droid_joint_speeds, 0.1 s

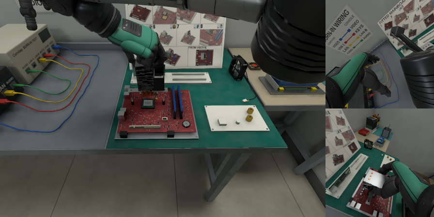R joints 123 -9 -101 60 81 -115 157, 582 36 178, 34 -2 -94, 0 -100 2, 38, tips 15 20 125, 24 73 126, 6 73 125, -10 42 56, -22 42 51. L joints 109 52 -59 98 72 -98 40, 572 234 297, 0 0 -100, -100 0 0, 96, tips 15 12 123, 21 -106 124, 4 -106 125, -12 -107 122, -28 -104 102. Torso joints 161. Base. Camera 191 -1 402, 70 -2 -72, -2 -100 1

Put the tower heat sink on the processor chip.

[-0.07, -0.03, -0.02, 0.00, -0.03, 0.03, 0.05, 0.76, 0.000, 0.000, 0.000, 0.000, 0.000, 0.000, 0.000, 0.000, 0.000, 0.000, 0.000, 0.000, 0.000, 0.000, 0.000, 0.00, 0.02, 0.01, 0.01, 0.01, 0.00, -0.01, 0.00, 0.000, 0.000, 0.000, 0.000, 0.000, 0.000, 0.000, 0.000, 0.000, 0.000, 0.000, 0.000, 0.000, 0.000, 0.000, -0.001, 0.000, 0.000, 0.00]
